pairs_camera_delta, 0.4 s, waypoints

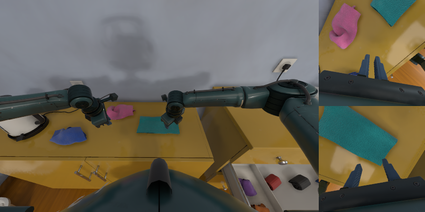R 64 91 572, 2 53 85, 75 -56 34, 54. L -249 74 519, 0 50 87, 44 78 -45, 14. Base. Head 0 43. Camera 799, 0 -73 -68

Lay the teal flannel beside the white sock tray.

R: position x=-26 y=-9 z=+28 rotation rx=-5.4 ry=+9.3 rz=+13.6 | L: position x=-70 y=-12 z=-6 rotation rx=-5.3 ry=-9.0 rz=-13.4 grip=+9 | base forward=+0 left=+0 turn_left=+0.0 | head pan=+0.1 tilt=+0.0
